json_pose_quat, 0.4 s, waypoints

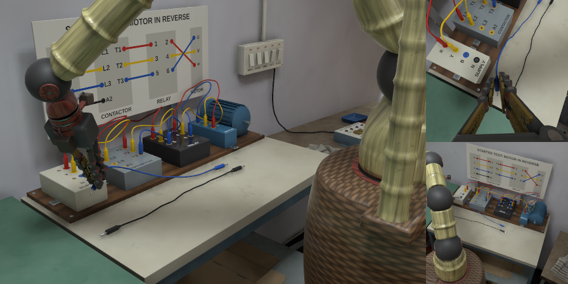R 602 319 116, 18 -39 -90, -88 -47 3, 11. Base. Camera -239 847 561, 63 -69 -35, -74 -67 -1
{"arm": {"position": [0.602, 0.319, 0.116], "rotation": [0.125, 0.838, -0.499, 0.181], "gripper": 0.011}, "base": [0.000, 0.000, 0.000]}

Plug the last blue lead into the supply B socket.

{"arm": {"position": [0.619, 0.305, 0.138], "rotation": [0.157, 0.854, -0.312, 0.386], "gripper": 0.000}}
